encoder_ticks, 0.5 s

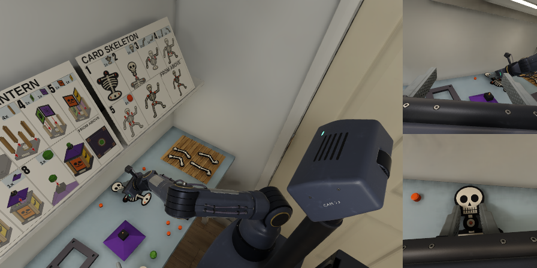R joints -47 88 -59 85 134 29 82, 666 -17 20, 70 20 -68, 28 -96 0, 31. L joints 62 12 -1 142 91 77 12, 361 307 246, 92 -39 -7, -38 -92 6, 110. Torso joints 511. Base. Camera 68 346 1053, 36 -61 -70, -81 -58 10
1508,3044,1379,3014,3577,2373,2978,31,2749,2181,2032,3663,3083,2925,2180,110,511,0,0,2048

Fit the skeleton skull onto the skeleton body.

1511,3050,1380,3010,3582,2372,2975,48,2749,2181,2032,3663,3083,2925,2180,110,511,0,0,2048
